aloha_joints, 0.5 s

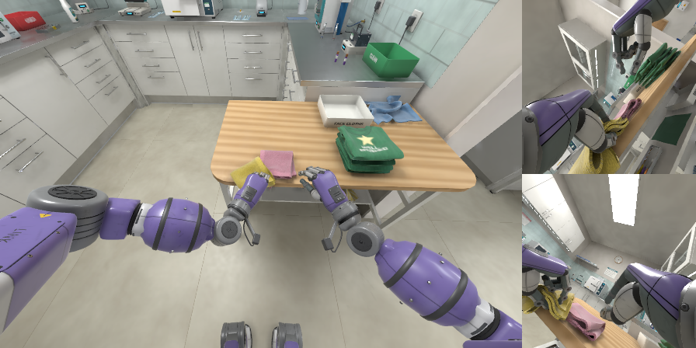R joints 20 46 -33 112 71 19 -36, 484 -130 881, 75 39 -53, 47 25 85, 2, tips 15 34 125, 16 59 126, 6 43 74, -10 40 66. L joints 81 31 -113 101 -53 -64 108, 511 -8 820, 74 -21 -64, -51 44 -73, 0, tips 16 -37 122, 17 -60 123, 6 -44 71, -10 -40 63. Torso joints 434. Base. Head 0 52. Camera 161 0 1310, 62 0 -78, 0 -100 0
[1.419, 0.546, -1.972, 1.764, -0.925, -1.112, 1.883, 0.00, 0.016, -0.037, 0.122, 0.017, -0.060, 0.123, 0.006, -0.044, 0.071, -0.010, -0.040, 0.063, 0.356, 0.811, -0.571, 1.957, 1.242, 0.327, -0.634, 0.02, 0.015, 0.034, 0.125, 0.016, 0.059, 0.126, 0.006, 0.043, 0.074, -0.010, 0.040, 0.066, 0.434, 0.000, 0.000, 0.000, -0.002, 0.902]

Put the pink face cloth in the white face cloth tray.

[1.455, 0.544, -1.981, 1.802, -0.822, -1.111, 1.817, 0.00, 0.016, -0.038, 0.122, 0.017, -0.059, 0.124, 0.007, -0.044, 0.066, -0.010, -0.040, 0.058, 0.357, 0.811, -0.574, 1.954, 1.239, 0.329, -0.631, 0.03, 0.015, 0.034, 0.125, 0.016, 0.059, 0.126, 0.006, 0.043, 0.074, -0.010, 0.040, 0.067, 0.434, 0.000, 0.000, 0.000, -0.001, 0.902]
